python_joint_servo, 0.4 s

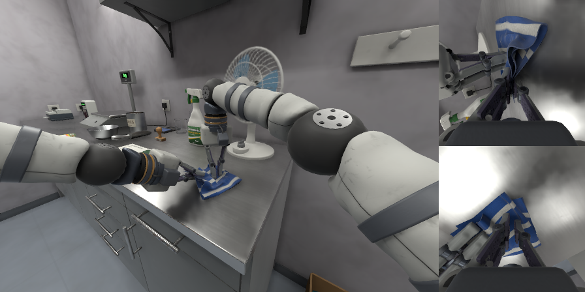R joints 138 1 70 31 -62 -101 26, 562 -98 930, 0 0 -100, 3 -100 0, 8. L joints 158 22 44 105 -143 -4 -2, 546 -31 936, 55 -67 -49, -24 43 -87, 3. Torso joints 363. Camera 163 -20 1160, 92 -20 -34, -21 -98 0
right.servo_j([2.413, 0.018, 1.218, 0.536, -1.076, -1.757, 0.461])
right.gripper.move(0.008)
left.servo_j([2.765, 0.382, 0.764, 1.826, -2.488, -0.073, -0.035])
left.gripper.move(0.003)
torso.move(0.363)

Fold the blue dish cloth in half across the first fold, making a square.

right.servo_j([2.422, 0.043, 1.213, 0.577, -1.069, -1.747, 0.516])
right.gripper.move(0.009)
left.servo_j([2.769, 0.379, 0.762, 1.825, -2.486, -0.071, -0.035])
left.gripper.move(0.000)
